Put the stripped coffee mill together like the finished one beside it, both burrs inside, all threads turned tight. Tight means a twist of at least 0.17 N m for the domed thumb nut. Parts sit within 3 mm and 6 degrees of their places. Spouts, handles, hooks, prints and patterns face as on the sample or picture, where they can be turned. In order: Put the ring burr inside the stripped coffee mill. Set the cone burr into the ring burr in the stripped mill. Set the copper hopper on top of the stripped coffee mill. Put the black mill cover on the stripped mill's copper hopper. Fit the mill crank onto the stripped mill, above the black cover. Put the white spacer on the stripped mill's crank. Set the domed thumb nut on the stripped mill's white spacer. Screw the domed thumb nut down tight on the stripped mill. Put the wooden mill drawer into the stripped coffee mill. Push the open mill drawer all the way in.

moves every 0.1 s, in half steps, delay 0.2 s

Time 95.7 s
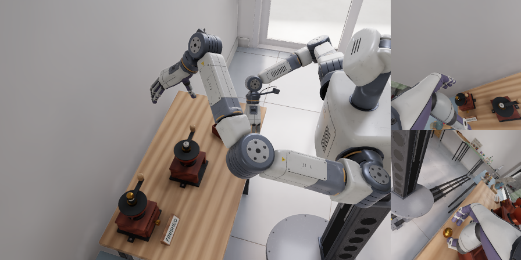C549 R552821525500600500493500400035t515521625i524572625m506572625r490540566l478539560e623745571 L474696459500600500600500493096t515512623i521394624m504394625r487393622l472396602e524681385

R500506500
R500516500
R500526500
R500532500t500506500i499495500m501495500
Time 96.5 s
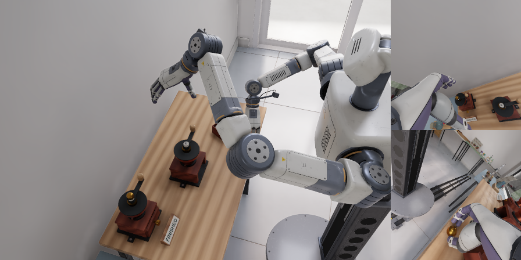C549 R552828525500600500493500400026t515526625i523568625m507567625r490540566l478539560e623751569 L474696459500600500600500493096t515512623i521394624m504394625r487393622l472396602e524681385

Rt500500499i500495500m500501500
R500500500t500502499i500499499m500499499
Rt501507498i500498499m500496499l501500499
Rt501512498i499497499m500494499r500500497l501500497
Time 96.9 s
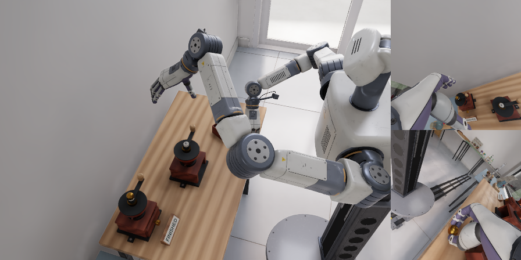C549 R552829525500600500493500400022t515527625i524563626m506566626r490540566l478539560e623751569 L474696459500600500600500493096t515512623i521394624m504394625r487393622l472396602e524681385

Rt501510498m500496499
Rt501510498i499496499m500496498r500500497l500500497
Rm500495498r500500497l500500498
Rl500500498
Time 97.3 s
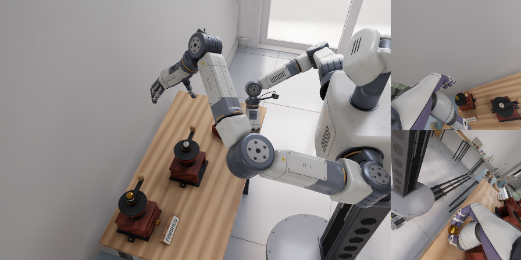C549 R552829525500600500493500400020t515529625i524564625m507565626r490540563l479539557e623751569 L474696459500600500600500493096t515512623i521394624m504394625r487393622l472396602e524681385

R500496500r500500497l501501498
R500484500
R500466500r500501497l500501498
R500440500500502500500
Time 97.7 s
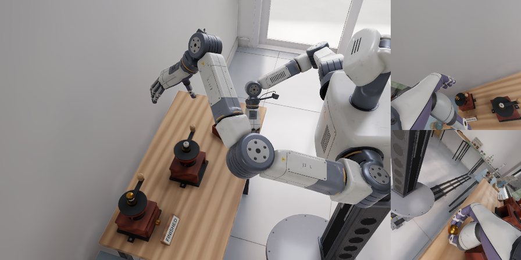C549 R552828525500600500493500400020t515529625i524564625m507565625r490540560l479540554e623750569 L474696459500600500600500493096t515512623i521394624m504394625r487393622l472396602e524681385

R499416499500504500500l500500498
R491402494499508499500t501511497i499495499m499494498r500501499l500501498
R481400488499514499500t501512497r500501499
R462408476500516500500i499494498m499493497
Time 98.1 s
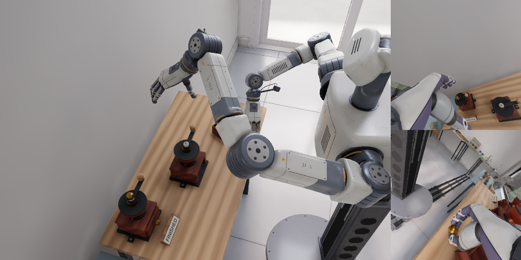C549 R551812525500600500490500401020t515529625i524564625m507565625r490541557l479541552e623738574 L474696459500600500600500493096t515512623i521394624m504394625r487393622l472396602e524681385

R446422467500516500500r499501499
R437442464500514500500e456536493
R436460463500514500500e455572481
R434470461500512500500
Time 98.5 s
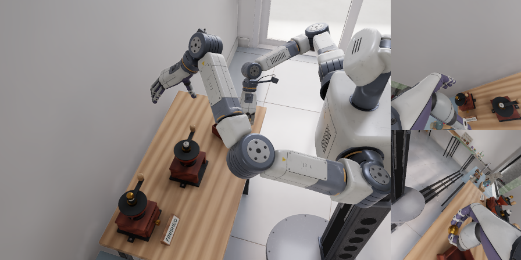C549 R543796520500600500480500402019t515530625i523563625m506564625r490542556l478542551e619732576 L474696459500600500600500493096t515512623i521394624m504394625r487393622l472396602e524681385

R426468456500512500500
R416464449499514501500
R412462447499514501500
R412460447500514500500
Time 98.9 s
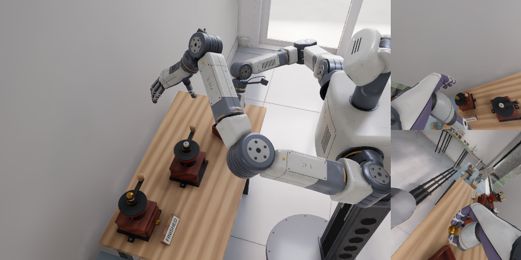C549 R529790511500600500471500404019t515529625i523563625m506564625r490542556l478542551e607747571 L474696459500600500600500493096t515512623i521394624m504394625r487393622l472396602e524681385

R412460447501514501500
R414462447501514501500
R416462449499514501500
R416462449499514501500t500512497r500501499
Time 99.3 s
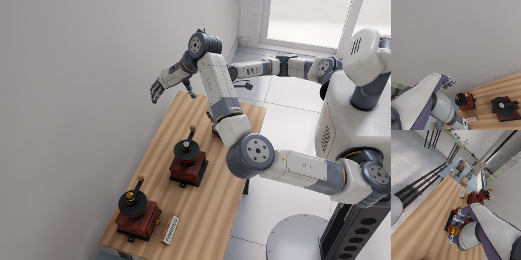C549 R510782500501600500461501408019t515529625i523563625m506564625r490542556l478542551e587757562 L474696459500600500600500493096t515512623i521394624m504394625r487393622l472396602e524681385

R413462449500514503500
R414462447501514501500
R417464450501514501500
R426474456500514500500
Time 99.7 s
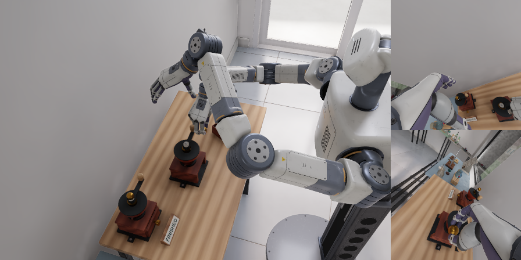C549 R490773488500600500451500413019t514529625i523563625m506564625r490543556l478542551e563758548 L474696459500600500600500493096t515512623i521394624m504394625r487393622l472396602e524681385

R442496465499510501500
R462518476500506503500
R480532489500504503500
R493530496
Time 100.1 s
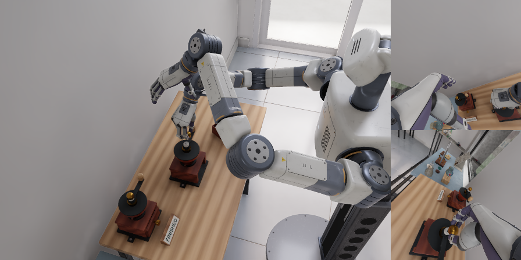C549 R477772480500600500445500417019t514529625i523563625m506564625r490543556l478542551e553756538 L474696459500600500600500493096t515512623i521394624m504394625r487393622l472396602e524681385

R500520500
R500506500
hold
hold
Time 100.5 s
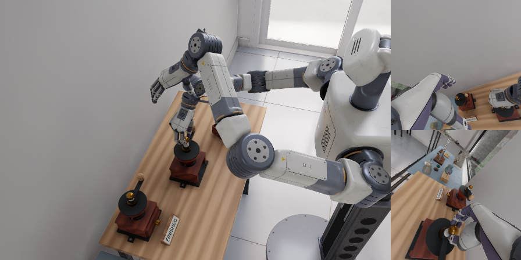C549 R476776480500600500444500417019t514529625i523563625m506564625r490543556l478542551e553757538 L474696459500600500600500493096t515512623i521394624m504394625r487393622l472396602e524681385

R500500500
R501504501
R501508501503500500500
R500508500
R500508497501500501500
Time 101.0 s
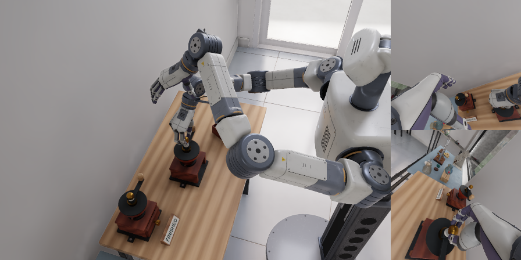C549 R476777480500600501444500417019t514529625i523563625m506564625r490543556l478542551e554758538 L474696459500600500600500493096t515512623i521394624m504394625r487393622l472396602e524681385

R501508499
R501508501
R500508500
R500508500
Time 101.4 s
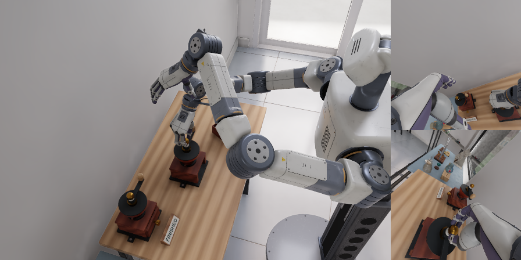C549 R476779480499600501444501417019t514529625i523563625m506564625r490543556l478542551e554758538 L474696459500600500600500493096t515512623i521394624m504394625r487393622l472396602e524681385

hold
hold
R500502500500546500500
R500502500500592500500
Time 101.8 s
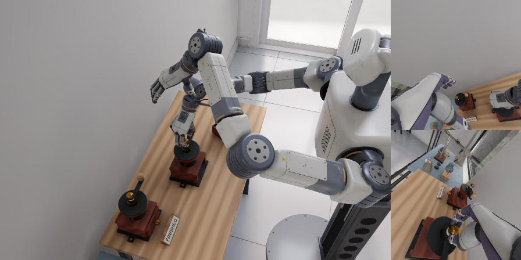C549 R476779480499600501444501417019t514529625i523563625m506564625r490543556l478542551e554759538 L474696459500600500600500493096t515512623i521394624m504394625r487393622l472396602e524681385

R500502500499614501500e518536481
R500502500499618501500
R500502500500620503500
R500502500500608503500t501509498i499496499m500495499
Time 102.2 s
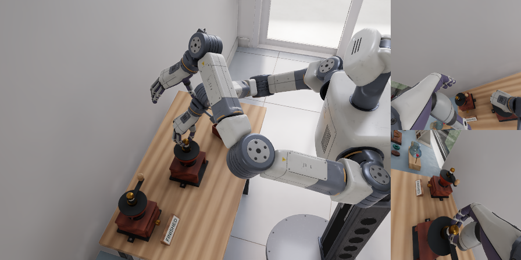C549 R476779479500600501406500466019t514530625i524563625m506565625r490543556l478542551e557763537 L474696459500600500600500493096t515512623i521394624m504394625r487393622l472396602e524681385

R501500501500572503500t500503500i500498500m500498500
Rt500499500i500501500m500501500
Rt500496500i500503500m500503500
Rt500495499i500505499m500505499
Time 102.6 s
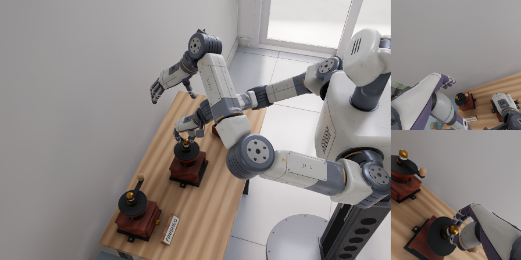C549 R476779479498600501404498528020t513530625i524564625m506566626r490543556l478542551e554768525 L474696459500600500600500493096t515512623i521394624m504394625r487393622l472396602e524681385

Rt500496500
Ri500502500m500501500
Rt501498500r500499504l500499503
R500500500500492500500t501495500i500504501m500502500
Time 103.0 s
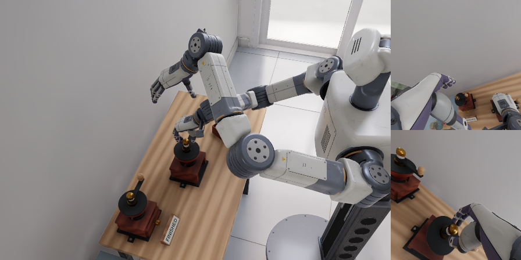C549 R476780480499600501404498528030t513525625i524569625m506571625r490543556l478542551e554768525 L474696459500600500600500493096t515512623i521394624m504394625r487393622l472396602e524681385

R500500500501454499500t501496500r500498507l501498506
R499502501501412499500t501497500m501503500l500499503
R500500503500390497500r500501503l500500503
R501500501500382497500r500500502l500500502
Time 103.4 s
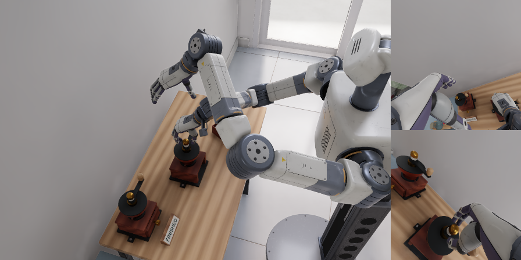C549 R476780479499600502400499507037t514521625i524573626m506572625r490541562l478540556e555767527 L474696459500600500600500493096t515512623i521394624m504394625r487393622l472396602e524681385

R500498500499382499500r500500502
R499498496497390500500
R500496480496428499500r500499501l501500501
R502496463496472499500r500499501
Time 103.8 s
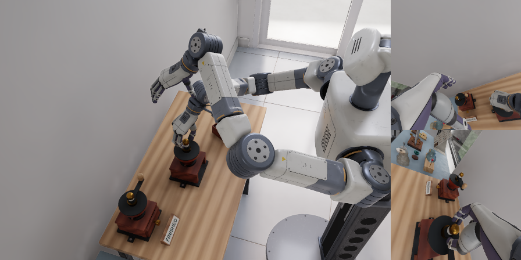C549 R476780480500600502427501431038t515520624i524573626m507573625r490541565l478540558e557761538 L474696459500600500600500493096t515512623i521394624m504394625r487393622l472396602e524681385

R497500460
R487500470l500499501
R480500478t500503500
R474500483
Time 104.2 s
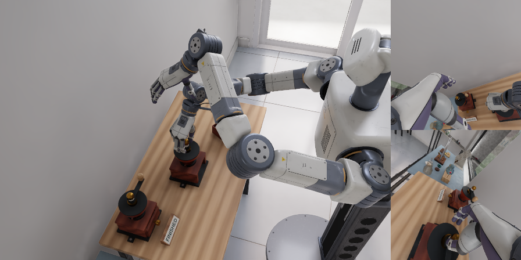C549 R476779473500600500444500417041t517517625i524573626m507573625r490540566l479539559e552758534 L474696459500600500600500493096t515512623i521394624m504394625r487393622l472396602e524681385

R472502495t496506499
R470502505t494505499
R475502517t490504499
R479502527t489500499
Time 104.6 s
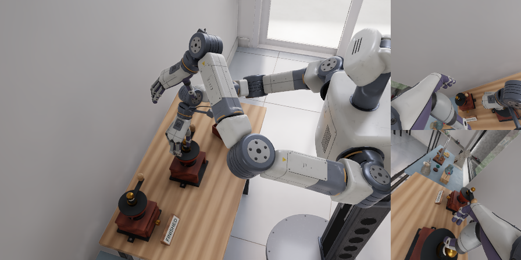C549 R471779470500600500444500417035t522523624i524573626m507573625r490540566l478539560e549757531 L474696459500600500600500493096t515512623i521394624m504394625r487393622l472396602e524681385

R491502533t491496500
R502502533t493493501
R513502527t497491501
R521504518t500490502
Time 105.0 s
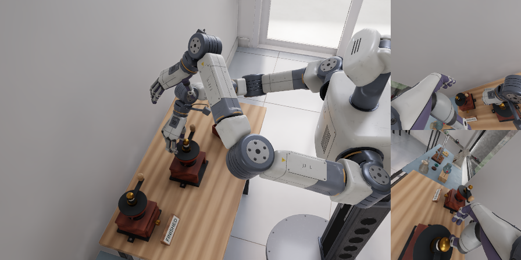C549 R469779475500600500444500417031t510527623i524573626m507573625r490540566l478539560e549756532 L473696459500600500600500493096t515512623i521394624m504394625r487393622l472396602e524681385

R527502507t503492501
R527502495t505496501
R521500487t507499500
R514500480t506502500
